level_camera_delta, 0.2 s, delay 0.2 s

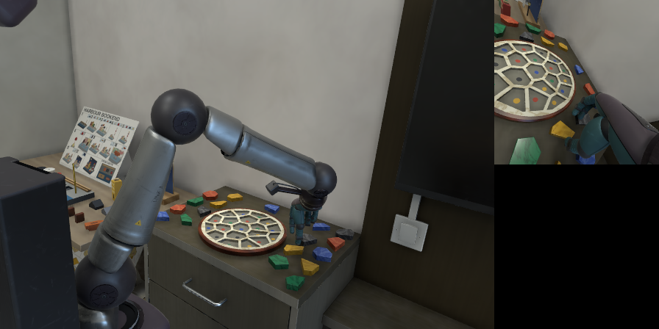R 167 495 885, 0 100 0, 0 0 100, 43, tips 15 18 124, 24 75 125, 6 76 125, -10 40 66, -21 39 60. Base. Camera 548, 2 32 95, 100 -6 0

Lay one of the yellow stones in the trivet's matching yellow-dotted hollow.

R496508493500500500499t500500500i500500500r500500500l500500500
